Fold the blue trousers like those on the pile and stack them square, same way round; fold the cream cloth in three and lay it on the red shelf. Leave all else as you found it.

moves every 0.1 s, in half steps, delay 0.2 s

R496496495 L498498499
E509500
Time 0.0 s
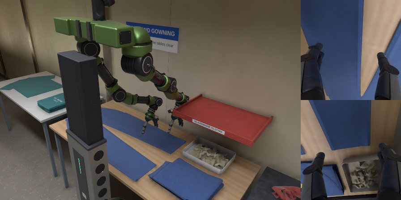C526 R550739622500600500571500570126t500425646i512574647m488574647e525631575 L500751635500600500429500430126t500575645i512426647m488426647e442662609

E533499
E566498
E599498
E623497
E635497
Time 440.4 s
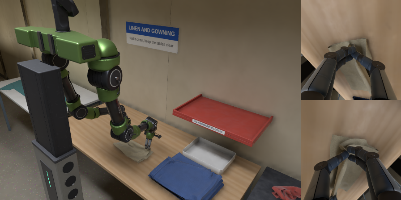C526 R498766591484597481476477405000t500487643i512499644m488499644e462678515 L447766631484597481590522537000t500509644i512503644m488499645e381680579

hold
hold
hold
hold
R499500498
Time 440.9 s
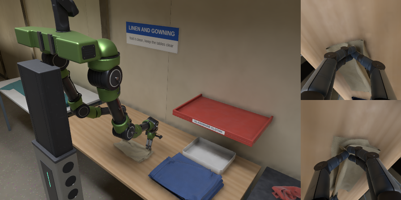C526 R499767592484597481476477406000t500487643i512499644m488499644e463678516 L448767632483597480590523537000t500509644i512503644m488499645e383679580

hold
hold
R496492493502500499500 L496492495503502497500
R490482485505498496500 L492482491506502495500
R484470475508496494500 L487470482509504492500
R477458467512494492500 L482458476509506489500
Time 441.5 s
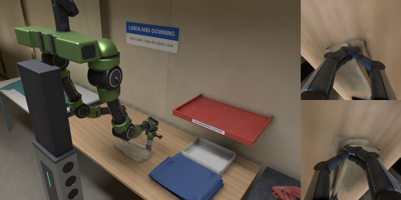C526 R498766592485597481476478405000t500487643i512499644m488499644e462679515 L448766632484597481590522537000t500509644i512503644m488499645e381680579

R475448461515492490500 L478448471512508487500
R472442458517490489500 L476440468514510486500
R473438460518490487500 L477436467515510484500
R472434461518490487500 L476432468517510486500
R475432464517490489500 L477432470517510486500
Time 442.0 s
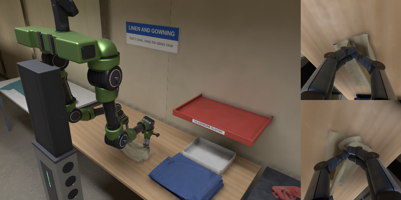C526 R494756584493599491481490402000t500487643i512499644m488499644e452682498 L444756627492599491594510533000t500509644i512503644m488499645e369682568

R474430467515490487500 L475430471515510487500
R476430468515490487500 L475430471515510487500
R474430470512490487500 L475428471514510488500
R475428471512490487500 L475428471514510488500
R477428473512490487500 L477428473514510488500
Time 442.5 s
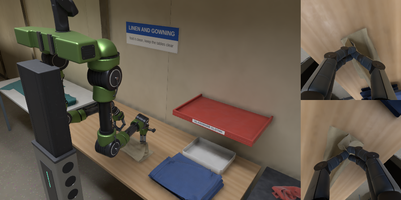C526 R489741578502600502487503401000t500487643i512499644m488499644e444682483 L439741621502600503596497526000t500509644i512503644m488499645e357682556

R479426476514490488500 L479428476515510490500
R482426479514492488500 L481426477515508490500
R483424480514492488500 L483424480515508490500
R486424483512492490500 L484424482514508488500
R487422485509492489500 L487424485512508490500
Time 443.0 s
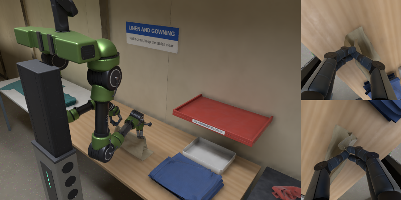C526 R485726574511599512495513401000t500487643i512499644m488499644e438681472 L435726616511599513597487519000t500509644i512503644m488499645e348680548

R490422488509494489500 L488422486509506492500
R490422488508496491500 L491422489509504492500
R491422489509496492500 L491422489509504495500
R492422491508496494500 L492422491509504495500
R494424492506496492500 L494422492509504495500
